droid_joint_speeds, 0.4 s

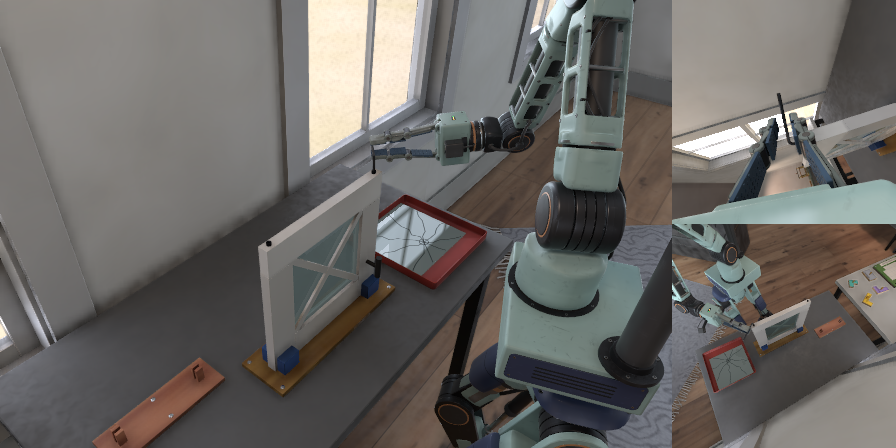R joints 79 28 9 136 86 78 -73, 400 -222 373, 94 32 -14, -14 -4 -99, 22. Torso joints 383. Base. Camera 190 760 934, 23 -76 -61, -95 -31 2

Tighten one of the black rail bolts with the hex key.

[-0.24, -0.51, -0.05, -0.08, -0.30, -0.55, 0.78, 0.84, 0.000, 0.000, 0.000, 0.000]
